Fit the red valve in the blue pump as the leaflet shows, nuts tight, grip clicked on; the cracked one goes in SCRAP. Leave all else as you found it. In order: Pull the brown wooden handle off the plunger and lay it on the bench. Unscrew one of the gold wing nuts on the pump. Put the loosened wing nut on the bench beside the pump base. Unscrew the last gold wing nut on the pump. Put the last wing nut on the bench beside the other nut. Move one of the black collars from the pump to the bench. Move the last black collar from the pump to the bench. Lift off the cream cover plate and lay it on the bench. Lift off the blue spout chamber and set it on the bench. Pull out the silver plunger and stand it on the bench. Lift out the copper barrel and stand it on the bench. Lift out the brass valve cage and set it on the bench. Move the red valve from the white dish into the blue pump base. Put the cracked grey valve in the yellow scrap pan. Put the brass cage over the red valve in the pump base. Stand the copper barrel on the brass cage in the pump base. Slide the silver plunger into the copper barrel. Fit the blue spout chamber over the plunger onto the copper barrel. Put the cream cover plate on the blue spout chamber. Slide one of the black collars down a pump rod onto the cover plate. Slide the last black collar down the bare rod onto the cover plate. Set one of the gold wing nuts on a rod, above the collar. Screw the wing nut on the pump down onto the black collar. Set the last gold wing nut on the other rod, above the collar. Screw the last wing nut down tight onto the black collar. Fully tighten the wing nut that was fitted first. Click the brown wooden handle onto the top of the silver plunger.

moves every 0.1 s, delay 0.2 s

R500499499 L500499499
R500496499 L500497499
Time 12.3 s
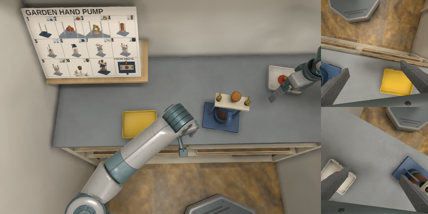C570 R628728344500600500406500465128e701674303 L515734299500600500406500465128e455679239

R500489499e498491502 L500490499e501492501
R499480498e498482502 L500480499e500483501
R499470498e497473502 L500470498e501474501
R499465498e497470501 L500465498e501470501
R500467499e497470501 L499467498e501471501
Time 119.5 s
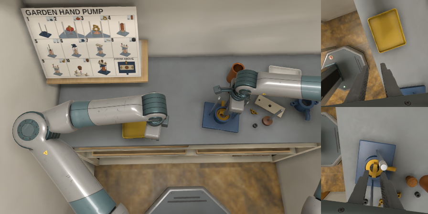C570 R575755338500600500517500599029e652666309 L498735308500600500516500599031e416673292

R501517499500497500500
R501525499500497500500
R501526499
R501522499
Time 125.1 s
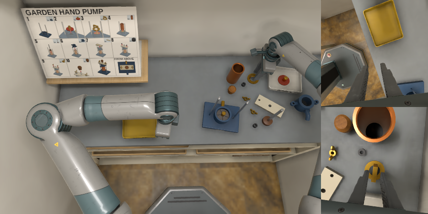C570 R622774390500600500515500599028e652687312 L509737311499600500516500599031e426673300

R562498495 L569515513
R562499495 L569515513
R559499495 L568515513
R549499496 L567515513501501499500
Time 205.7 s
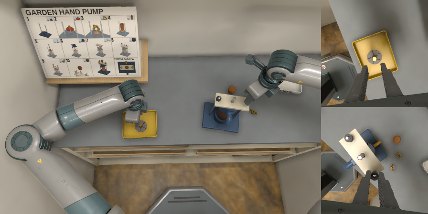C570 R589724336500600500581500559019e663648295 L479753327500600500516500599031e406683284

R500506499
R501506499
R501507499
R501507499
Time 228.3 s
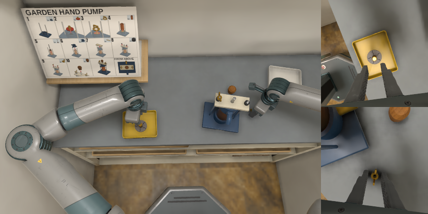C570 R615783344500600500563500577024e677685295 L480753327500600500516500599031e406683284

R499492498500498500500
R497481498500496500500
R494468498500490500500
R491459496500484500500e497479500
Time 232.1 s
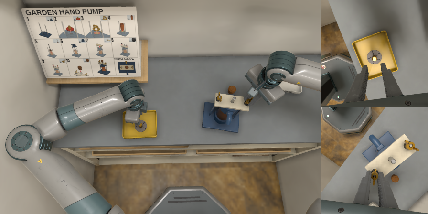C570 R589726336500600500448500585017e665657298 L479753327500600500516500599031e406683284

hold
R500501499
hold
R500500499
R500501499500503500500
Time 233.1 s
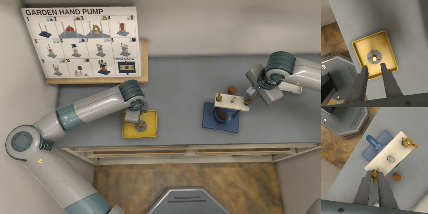C570 R589726336500600500461500592017e665657298 L480753327500600500516500599031e406683284

R500501499500558500500e496488497
R500501499500543500500
hold
R500501499500511500500
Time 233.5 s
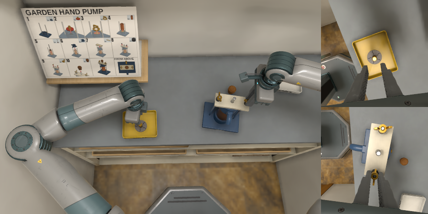C570 R589726336500600500522500597017e664653296 L480753327500600500516500599031e406683284

hold
hold
hold
R500499499
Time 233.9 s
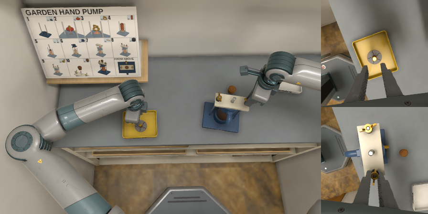C570 R589726336500600500543500590017e664651296 L480753327500600500516500599031e406683284

hold
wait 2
R500499499500500500527
hold
hold
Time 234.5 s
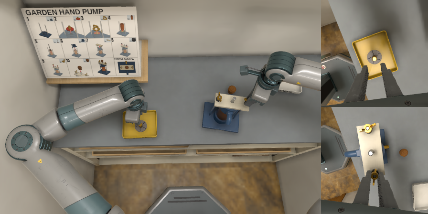C570 R589726336500600500543500590018e664651296 L480753327500600500516500599031e406683284

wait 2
R502496495
R504491491
R511490481501496500500
R519493471500491500500
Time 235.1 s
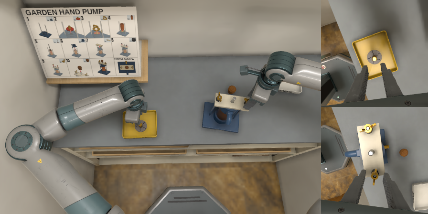C570 R589726335500600500543500590044e664651296 L479753327500600500516500599031e406683284

R511496466500486500500
R495499468500484500500
R475499480500483500500
R461500494500484500500e469495521
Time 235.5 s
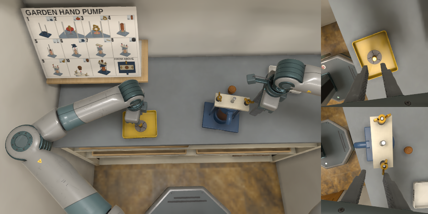C570 R593724327500600500534500594044e669651291 L480753327500600500516500599031e406683284

R463500511499484500500e466497524
R474499525499484500500
R498499530500483500500
R522500529500483501500
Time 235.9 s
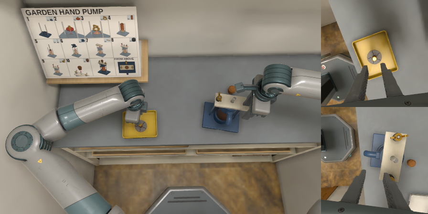C570 R583724326500600500517500599044e663649295 L479753327500600500516500599031e406683284

R540500516501483501500
R550500501501484501500
R542500484501484500500e535510477
R527500471500484500500e526505480
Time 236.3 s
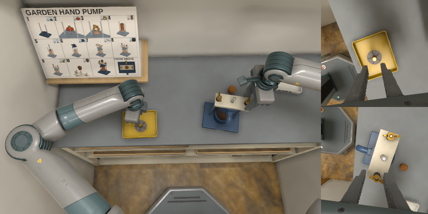C570 R588724334500600500499500600044e663653297 L479753327500600500516500599031e406683284

R501499467500484499500
R479499470500483499500
R464499484500483499500
R460500500499483500500
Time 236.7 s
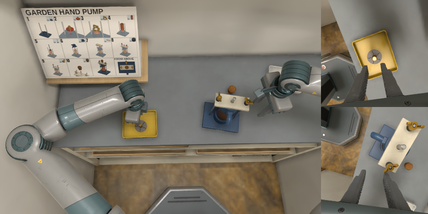C570 R596724327500600500481500598044e673655290 L480753327500600500516500599031e406683284

R472500517499484500500
R490500531500484500500e483507516
R515500534500484501500e501510504
R535499531500483501500
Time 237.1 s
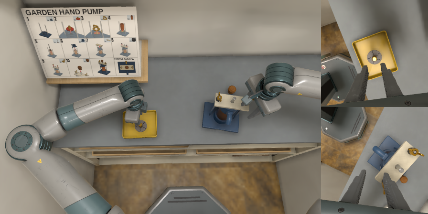C570 R585724327501600500463500593044e665654296 L479753327500600500516500599031e406683284

R544500515500484501500
R544500498501484500500
R528500479501484500500
R509499466501483499500
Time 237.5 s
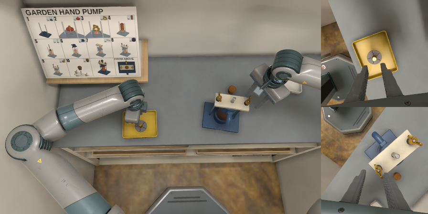C570 R594724336500600499447500585044e668657295 L479753327500600500516500599031e406683284

R486499465500483499500e499496499
R470499472500483499500
R465499491499484500500
R468499510499484500500
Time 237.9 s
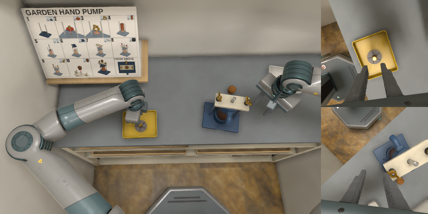C570 R597725327500600501433499574044e675659291 L480753327500600500516500599031e406683284

R485500529499484501500
R503500541500483501500
R523500539500483501500e503511502
R536500529501484500500
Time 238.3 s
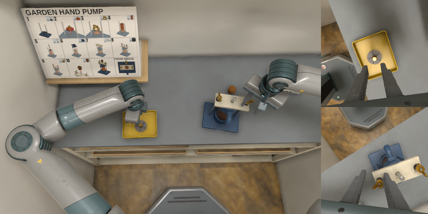C570 R588725330500600499421500561044e667658296 L479753327500600500516500599031e406683284

R538500508501484500500
R531499486501484500500
R515499468501483500500
R497499460501483500500
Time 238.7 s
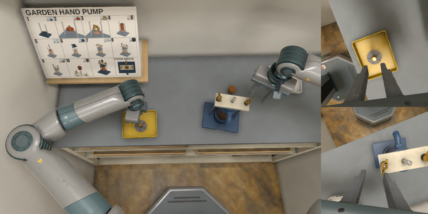C570 R598725339500600499411500545044e670661295 L479753327500600500516500599031e406683284

R480499467500483500500
R469500481499484499500e482493514
R468500505499484499500
R474500527499484500500
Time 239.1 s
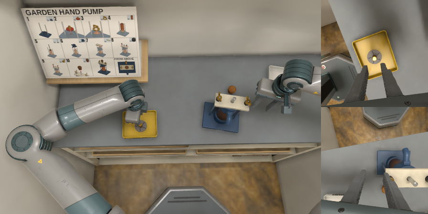C570 R598725328500600501404499528044e675662291 L480753327500600500516500599031e406683284

R490500540500484500500
R508500543500484501500
R515499532501487500500
R513499519
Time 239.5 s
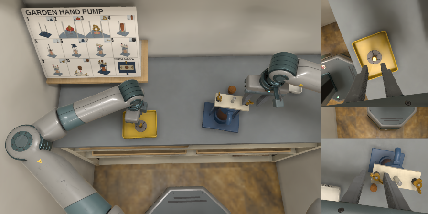C570 R590725336500600499401500511044e667661298 L479753327500600500516500599031e406683284

R507499507501497500500
hold
hold
hold
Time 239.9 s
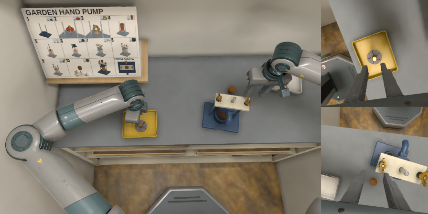C570 R593725343500600500400500501044e667664299 L479753327500600500516500599031e406683284

R497500492
R491500486
R487501480
R485502479
R489505484
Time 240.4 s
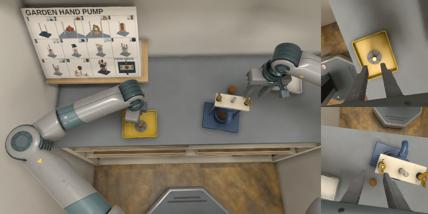C570 R593725341500600500400500502044e667664299 L479753327500600500516500599031e406683284

R494507491e497500502
R498507496
hold
R500501498
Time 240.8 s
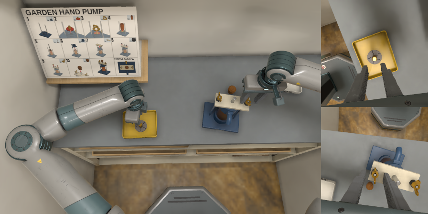C570 R589726336500600500400500502044e666663299 L479753327500600500516500599031e406683284

hold
R500499499500500500463
R500499499
hold
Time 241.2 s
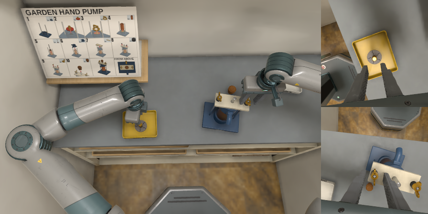C570 R589728336500600500400500502044e666663299 L480753327500600500516500599031e406683284

hold
R500499499500503500500
R500499499500521500500
R500499499500541500500
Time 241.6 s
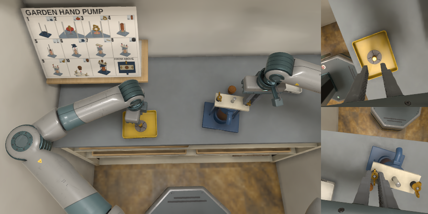C570 R589728336500600500400500502017e666663299 L480753327500600500516500599031e406683284

R500499499500557500500e498490498
R500499499500565500500
R500499499500567500500
R500499499500568500500
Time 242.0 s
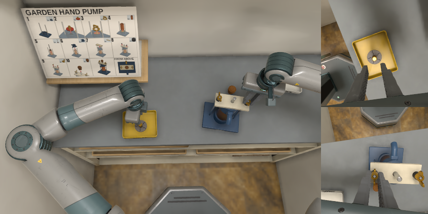C570 R589728336500600500406500535017e666662299 L480753327500600500516500599031e406683284

R499499499500569500500e496488498
R499499499501568500500
R499499499501563500500
R500499500501557500500e496488497
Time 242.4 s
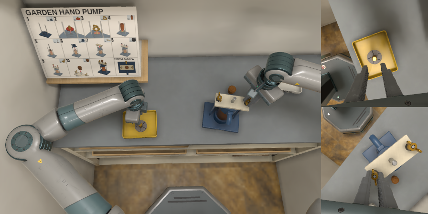C570 R589728336500600500454500589016e665658298 L480753327500600500516500599031e406683284

R500499500500553500500
R500499500500551500500
R500499500500550500500
R500499500501549500500e496489498
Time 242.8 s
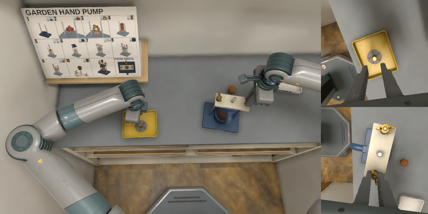C570 R589728336500600500517500598016e664654297 L480753327500600500516500599031e406683284

R500499500501549500500
R500499500501549500500
R500499500501549500500
R500499500501550500500e495488497
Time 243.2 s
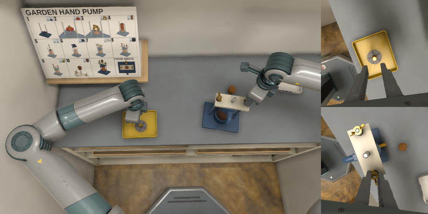C570 R589728336500600499565500576016e663651296 L480753327500600500516500599031e406683284

R500499500501550500500
R500499500501550500500
R500499500500549500500
R500499500500549500500e493487497
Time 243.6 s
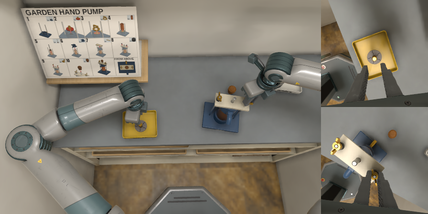C570 R589728336500600500595500532016e662647295 L480753327500600500516500599031e406683284

R500499500500549500500
R500499500501550500500
R500499500501550499500
R500499500501550499500
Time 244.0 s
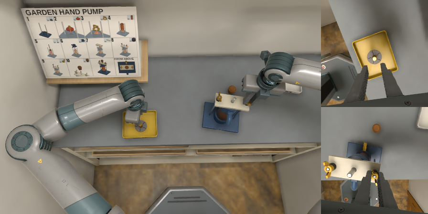C570 R589728336500600499598500480016e661643293 L480753327500600500516500599031e406683284

R500499500500550500500
R500499500500550500500e490485496
R500499500500551500500
R500499498500493500500
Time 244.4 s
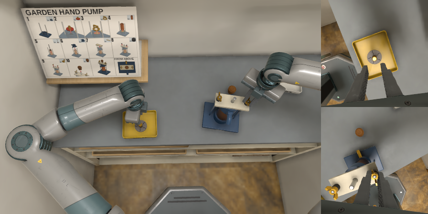C570 R589728336500600500574500433017e659639292 L480753327500600500516500599031e406683284

hold
hold
hold
hold
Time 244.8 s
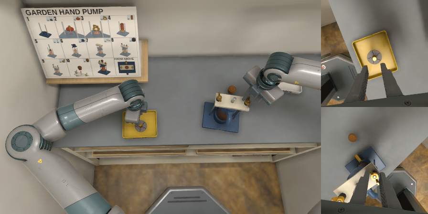C570 R589728336500600499563499422022e658638292 L479753327500600500516500599031e406683284

R500499499500502500531
hold
hold
hold
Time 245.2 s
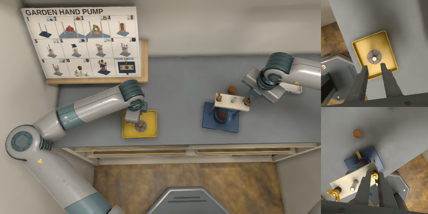C570 R589728336500600500573500432017e659639292 L480753327500600500516500599031e406683284

R501499499500494500500
R501499499500475500500
R501500499500454500500
R500500499500439500500
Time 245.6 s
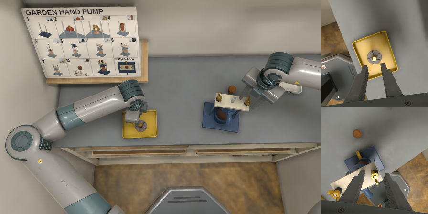C570 R589728336500600500572500431048e659639292 L479753327500600500516500599031e406683284

R500500499500432500500e506519508
R500499499500430500500
R501499499500430500500
R500499499500430501500e506518506
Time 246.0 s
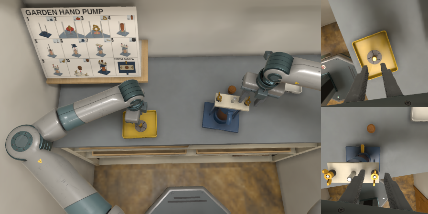C570 R589728336500600499598500480048e661644294 L479753327500600500516500599031e406683284

R501500499500429501500
R501499499500429501500
R501500499500429500500e503516506
R500499499500429500500
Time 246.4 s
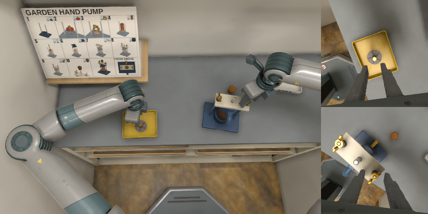C570 R589728336500600500584500554048e663649295 L479753327500600500516500599031e406683284

R500499499500429500500
R500499499500429500500e502514505
R501500499500430500500
R500500499500430500500
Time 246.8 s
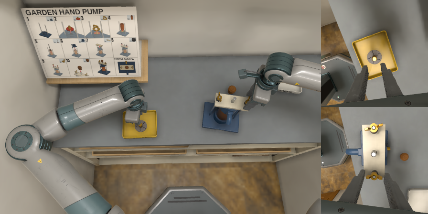C570 R589728336500600500522500598048e664654297 L479753327500600500516500599031e406683284

R500495499500436500500
R500483499500455500500e498501502
R498474499500473500497e495492500
R490473500500481500500e488487503
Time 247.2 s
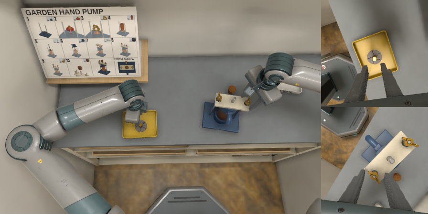C570 R589728336500600500449500586048e665659298 L480753327500600500516500599031e406683284

R483481501500481500495e482492509
R477489503500478500500
R474495504500476500500
R474498504500475500494
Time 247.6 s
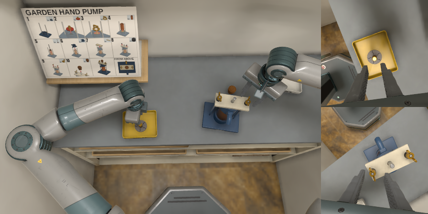C570 R587721336500600500426500567048e663656299 L480753327500600500516500599031e406683284

R474499503500475500495
R474499503500475500500
R473499503500475500500
R473500503500475500500
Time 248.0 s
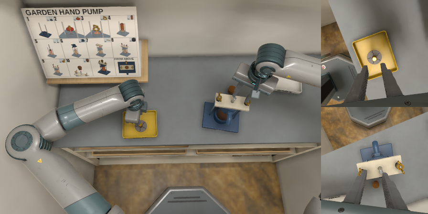C570 R578720338500600500411500546038e656656303 L479753327500600500516500599031e406683284

R473500504500475500495
R473499504500475500500e475502512
R475499504500476501500
R479499503501480501500
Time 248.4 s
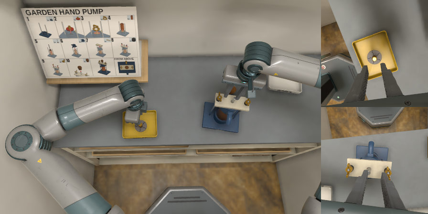C570 R570720339501600499402501519033e648658308 L479753327500600500516500599031e406683284

R484499501501484501500
R491499500
R496499499500495500500
hold
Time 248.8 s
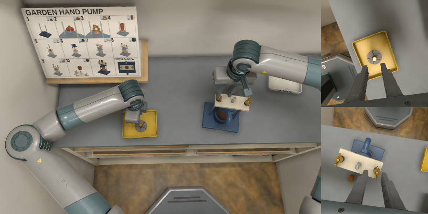C570 R562719341500600500400500496033e642658311 L479753327500600500516500599031e406683284

hold
hold
hold
hold
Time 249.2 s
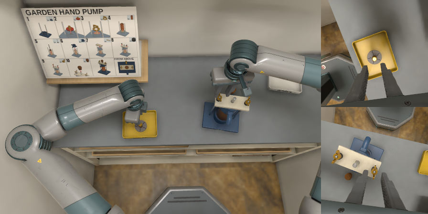C570 R561719341500600500400500491033e641658311 L479753327500600500516500599031e406683284

hold
R502499499
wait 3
R501511499
R501521499
R501525498
R501521499
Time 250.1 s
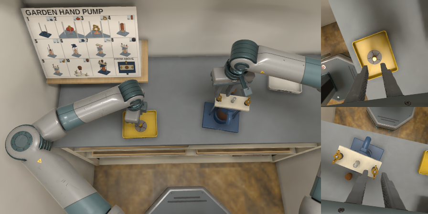C570 R561720341500600500400500491033e641658311 L479753327500600500516500599031e406683284

R501513499
hold
hold
hold
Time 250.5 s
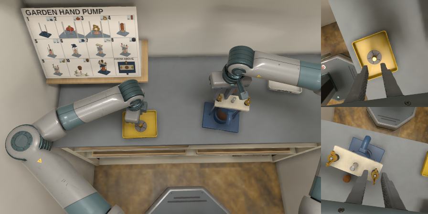C570 R561727341500600500400500491033e641663312 L479753327500600500516500599031e406683284

R500499499500500500474
hold
hold
hold
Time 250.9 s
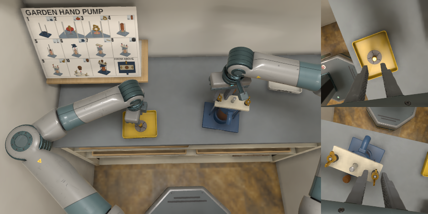C570 R561728341500600500400500492031e641663312 L479753327500600500516500599031e406683284

R502499499500504500500
R502499499500522500500
R502499499500544500500e499490497
R501499499501561500500
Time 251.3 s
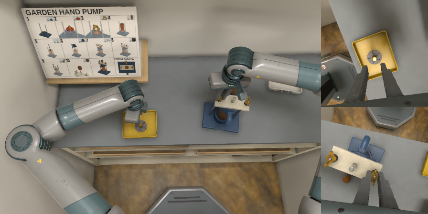C570 R561728341500600500400500493017e641663312 L479753327500600500516500599031e406683284

R501499499501570500500
R501499499500572500500
R501499499500573500500e496485496
R501499499500574500500
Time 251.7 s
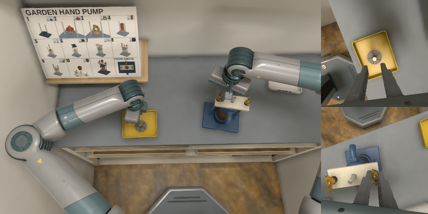C570 R561728341500600500415500553016e641659311 L479753327500600500516500599031e406683284

R501499499500573500500
R501499499500567500500e495485496
R500499499500561500500
R500499500500555500500
